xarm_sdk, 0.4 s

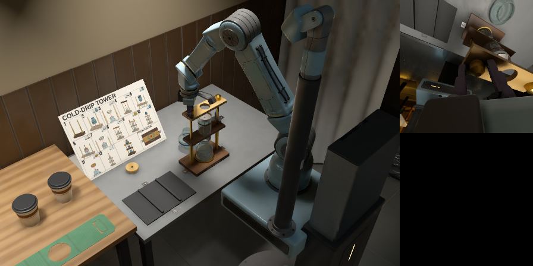R 490 83 308, 1 1 -100, 62 -79 0, 35. Base. Camera -513 946 1285, 57 -52 -63, -68 -74 0
arm.set_servo_cartesian([489.9, 83.1, 308.3, -180.0, -0.5, 38.1])
arm.set_gripper_position(412)
base.move(0.0, 0.0, 0.0)

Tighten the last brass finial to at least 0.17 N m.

arm.set_servo_cartesian([483.8, 69.8, 308.3, -180.4, -0.2, 89.6])
base.move(0.0, 0.1, 0.0)
